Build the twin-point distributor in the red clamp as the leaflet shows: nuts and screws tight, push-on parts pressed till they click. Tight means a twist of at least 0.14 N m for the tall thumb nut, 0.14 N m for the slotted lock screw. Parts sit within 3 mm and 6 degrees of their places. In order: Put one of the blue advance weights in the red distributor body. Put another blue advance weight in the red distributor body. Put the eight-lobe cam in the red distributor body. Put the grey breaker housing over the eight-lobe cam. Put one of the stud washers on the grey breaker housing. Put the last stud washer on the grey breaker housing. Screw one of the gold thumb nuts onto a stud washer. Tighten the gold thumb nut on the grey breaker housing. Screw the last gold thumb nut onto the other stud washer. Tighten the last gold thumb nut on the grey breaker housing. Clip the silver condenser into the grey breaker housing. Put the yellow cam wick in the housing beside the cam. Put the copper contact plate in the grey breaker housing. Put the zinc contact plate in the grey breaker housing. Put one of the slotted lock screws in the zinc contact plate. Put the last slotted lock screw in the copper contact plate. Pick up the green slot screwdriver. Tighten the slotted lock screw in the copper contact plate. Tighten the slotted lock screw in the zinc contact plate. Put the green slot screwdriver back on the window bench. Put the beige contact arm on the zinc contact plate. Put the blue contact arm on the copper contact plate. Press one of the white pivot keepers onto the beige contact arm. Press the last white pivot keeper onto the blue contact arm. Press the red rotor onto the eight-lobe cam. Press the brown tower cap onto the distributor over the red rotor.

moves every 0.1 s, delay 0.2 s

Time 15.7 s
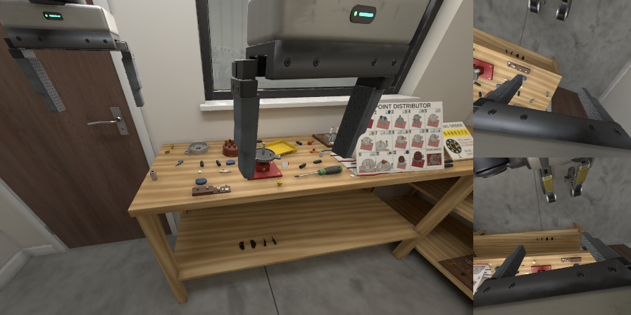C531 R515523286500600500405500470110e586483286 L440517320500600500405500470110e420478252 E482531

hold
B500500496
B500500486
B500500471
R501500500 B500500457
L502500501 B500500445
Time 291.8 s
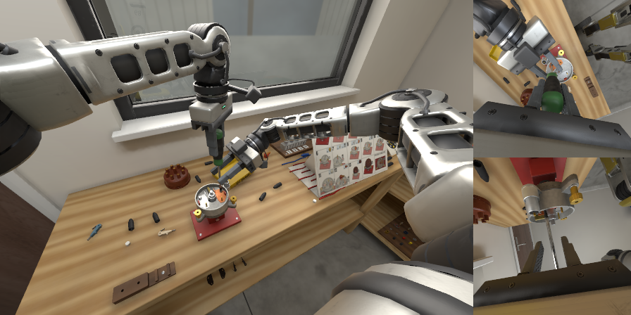C538 R484581331423543452553500415036e581531321 L487559332500600500468500405029e442512277 E473538

R475500487 L473489490
R466500483 L465497485
R466500483 L467500482e461494488
R476500488 L477500485499487500500
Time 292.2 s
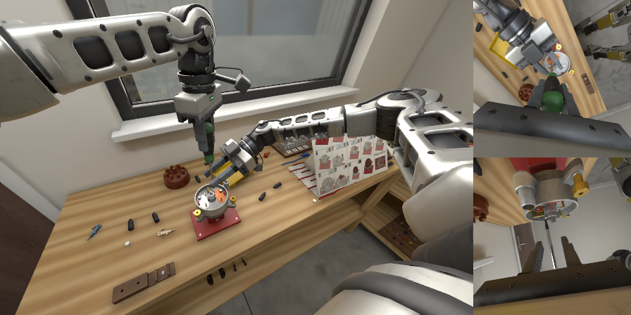C538 R477582327423543453552500414036e579531322 L479554329500600500470500405029e435510275 E473538

R490500495 L490500493500466500500
L498501499500450501500
L501501500499445501500
R500500500 L501501500499444500500
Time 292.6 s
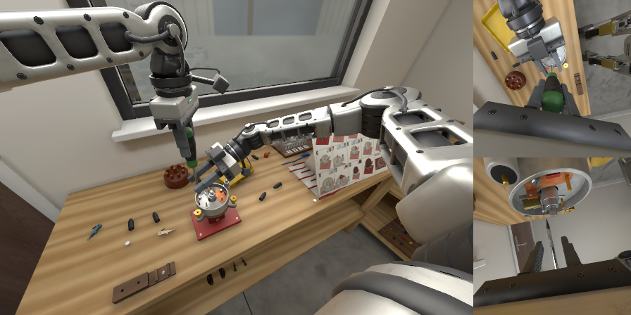C538 R468581323423543453552500414036e573531324 L471554325501600500501500400029e423507271 E473538

L500501500500444500500
L500501500500444500500
L500501500500444500500
L500501500500443500500
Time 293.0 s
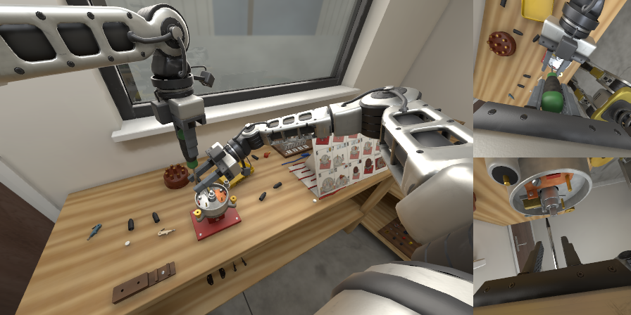C538 R468581323423543453552500414036e573531324 L471554325500600500574500432029e424505270 E473538

L500501500500443500500e503489496
L500501500500444500500
L500501500500444500500
L500501500500444500500
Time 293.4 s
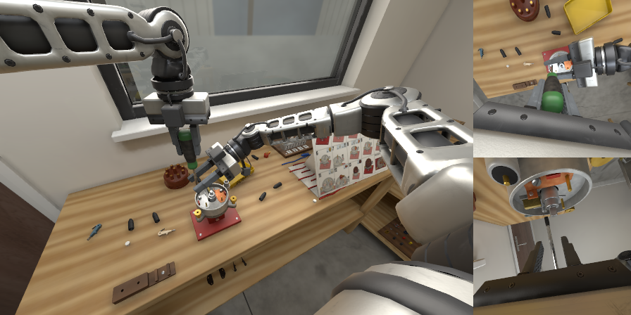C538 R468581323423543453552500414036e573531324 L471555325500600500600500509029e425502269 E473538

L500501500500444500500
L500501500500444500500
L500501500499444500500
L500501500499444500500
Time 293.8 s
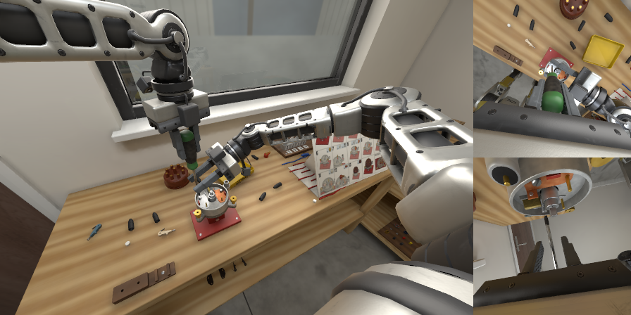C538 R468581323423543453552500414036e573531324 L471556325500600500562500579029e427498268 E473538

L500501500500444500500
L500501500500456500500
L500500500500478500500
L500500500500494500500
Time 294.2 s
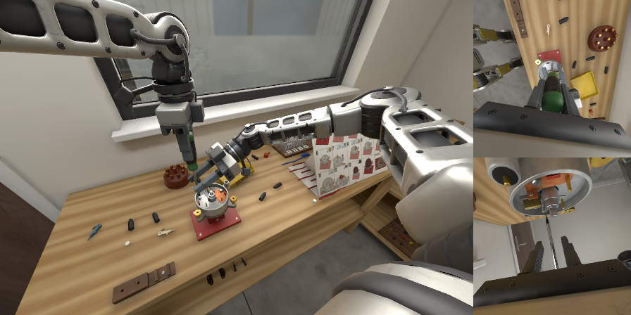C538 R468581323423543453552500414036e573531324 L471556325500600500486500599029e429494266 E473538

L500500500500499500500
hold
L500499500
L500500500
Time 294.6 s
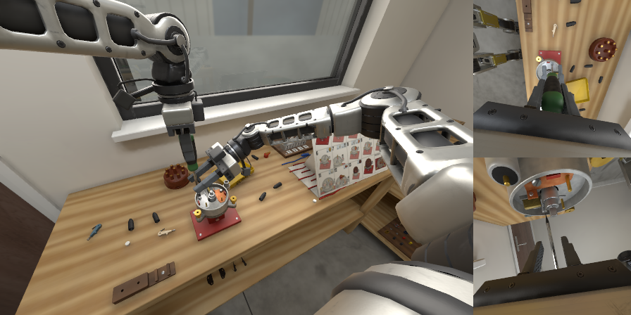C538 R468581323423543453552500414036e573531324 L471556325500600500475500597029e430493266 E473538

L500500501
L500502501
L500504500
L500505500
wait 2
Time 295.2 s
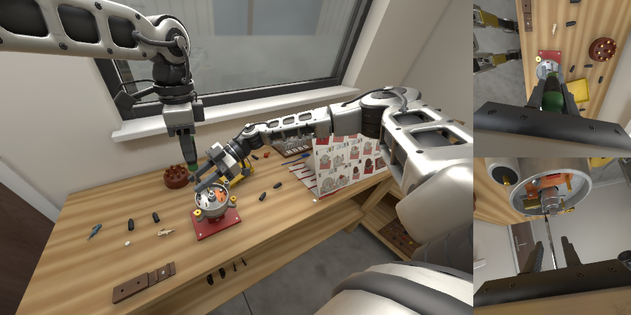C538 R468581323423543453552500414036e573531324 L471557325500600500475500597029e430494266 E473538

hold
R500500500500500500472 L500500500500523500500
L500500500500546500500e496505502
L500500500501555500500
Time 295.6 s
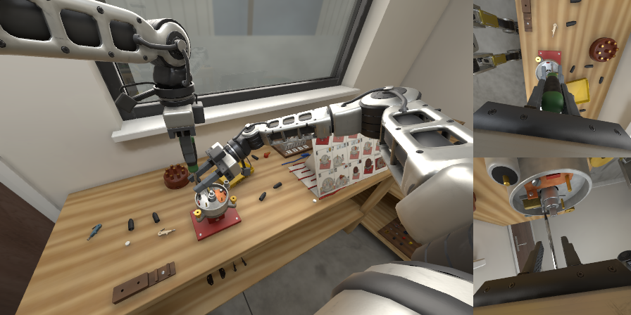C538 R468581323423543453552500414036e573531324 L471558325500600500478500598029e430494266 E473538

R500500499 L500500500501556500500
R500500499500500500497 L500500500500556500500
L500500501500556500500
L500500500501557500500
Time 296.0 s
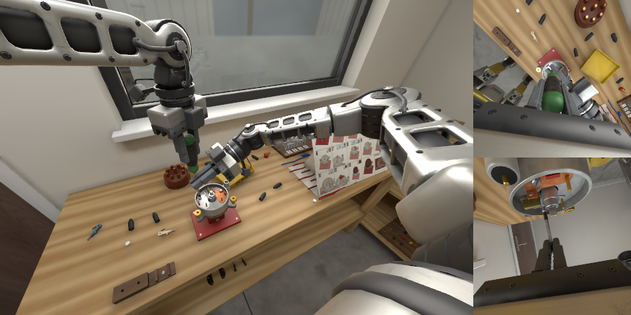C538 R468582323422543454551500414006e573531324 L471558325500600500555500584029e428497268 E473538

R500500499500499500508 L500500500501558500500
L500500500501557500500
L500500501500557500500
L500500501501557500500
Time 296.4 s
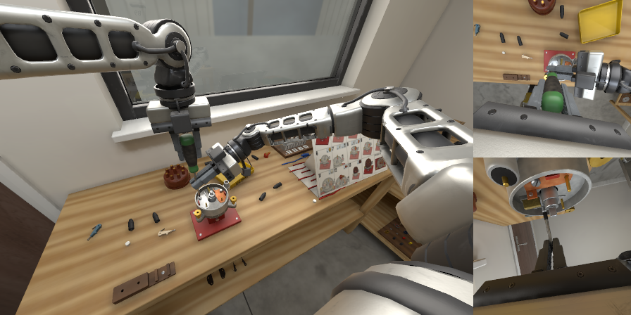C538 R469582323422543454551500414006e573531324 L471558325500600500599500517029e425502269 E473538

L500500500501557500500
L500500500501557499500
L500501500501557499500
L500501500501557500500
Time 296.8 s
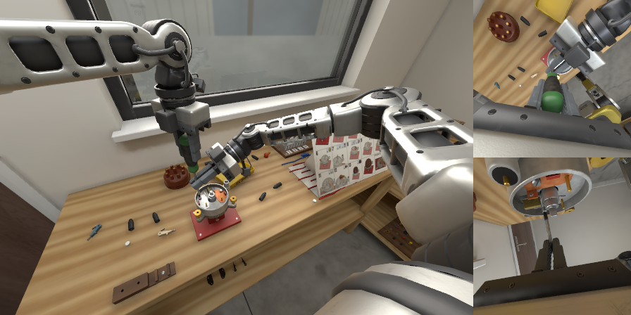C538 R468582323423543453552500414006e573531324 L471558325500600500580500439029e424506271 E473538

L501501500501557500500e499504501
L500501501500557500500
R500500500 L500501501500556500500
Re499496500 L500501500500556499500
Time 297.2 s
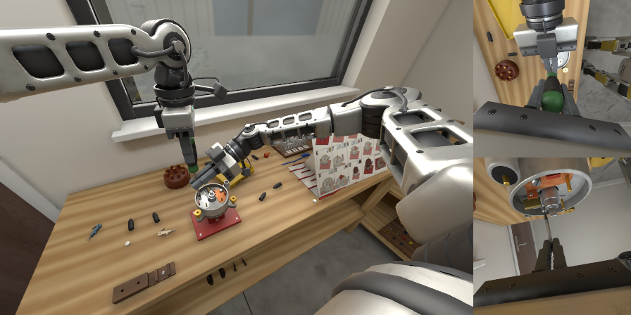C538 R468581323423543453552500414006e573530324 L471558325500600500509500400029e423508271 E473538

L501501500501557499500
L501501500500557499500
L501501500500557500500
L501501500500557500500
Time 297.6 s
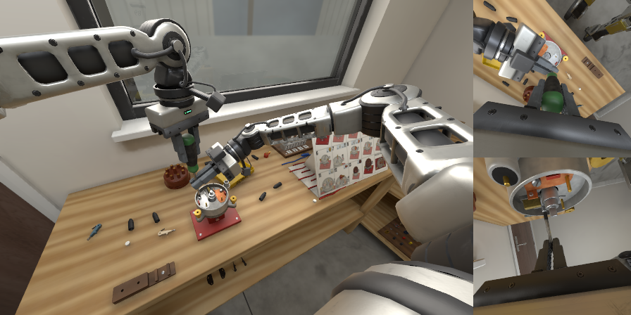C538 R468581323423543453552500414006e573530325 L471558325500600500434500425029e423511272 E473538

L501501499500557499500
L500501499500556499500
R500500500 L500501499500553499500
L501501500500534500500
